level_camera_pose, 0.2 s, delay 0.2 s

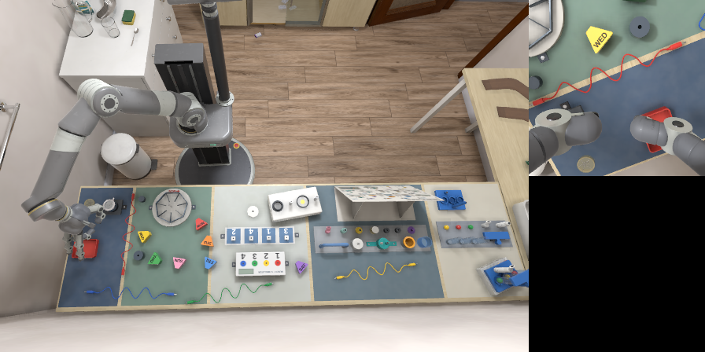R -654 1200 189, 13 99 -8, -40 -3 -92, 23, tips 0 -25 158, 30 125 157, 0 21 160, -30 125 157. Base. Camera 2279, 3 94 33, 100 -3 0
R336800297513599492460497408023t500500500i500500500m500500500r500500500 B500500500

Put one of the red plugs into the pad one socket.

R338806290515597479434494425023i500499500m500501501r500499500
